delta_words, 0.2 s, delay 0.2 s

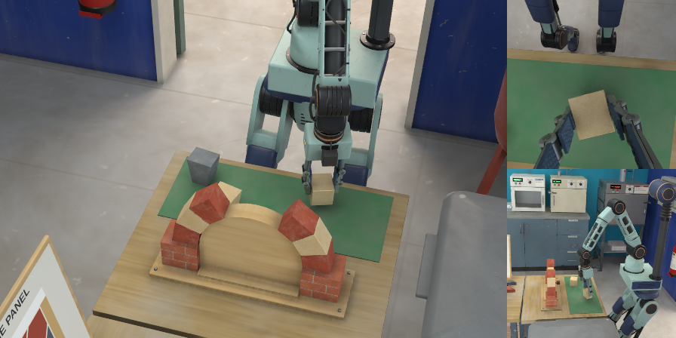R 173 1315 1384, 0 99 16, 100 -1 7, 49. Base. Camera 1372, 1 68 74, 100 -1 0

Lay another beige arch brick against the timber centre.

R left 10 up 89 near 12 tipnear 4 ccw 15 tipright 3 close 9 B500500500
